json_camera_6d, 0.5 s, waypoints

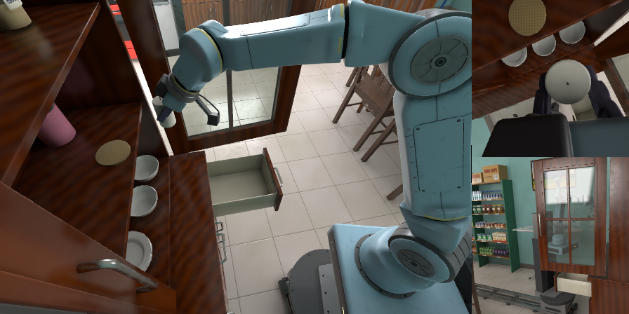R -170 -96 517, -62 47 63, 3 -79 61, 38. Base. Camera 1542, -1 -62 -79
{"arm": {"position": [-0.170, -0.096, 0.517], "rotation": [-0.783, -0.400, -0.477, 0.028, -0.788, 0.615], "gripper": 0.038}, "base": [0.000, 0.000, 0.000]}

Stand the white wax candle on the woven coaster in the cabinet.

{"arm": {"position": [-0.261, -0.044, 0.517], "rotation": [-0.783, -0.324, -0.532, -0.094, -0.783, 0.615], "gripper": 0.000}, "base": [0.000, 0.000, 0.000]}
